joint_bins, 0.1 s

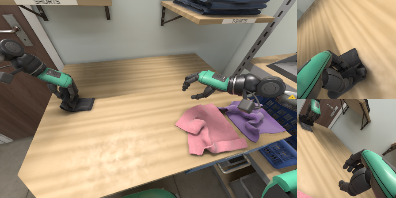R joints 129 107 -124 133 -83 29 160, 456 -262 923, 35 26 -90, 72 54 44, 30, tips 15 24 124, 21 70 125, 4 69 125, -13 71 122, -28 72 109. L joints 80 47 -62 74 96 -85 -64, 577 251 854, 0 18 -98, -6 98 18, 8, tips 16 -36 124, 21 -60 126, 4 -58 125, -13 -55 122, -27 -56 109. Torso joints 188. Base. Head -12 36. Camera 169 -18 1232, 66 -17 -73, -20 -98 4

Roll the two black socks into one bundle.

128 128 128 128 128 128 128 81 128 128 128 128 128 128 128 128 128 128 128 128 128 128 128 132 124 123 130 119 123 134 0 128 128 128 128 128 128 128 128 128 128 128 128 128 128 128 128 128 128 128 128 128
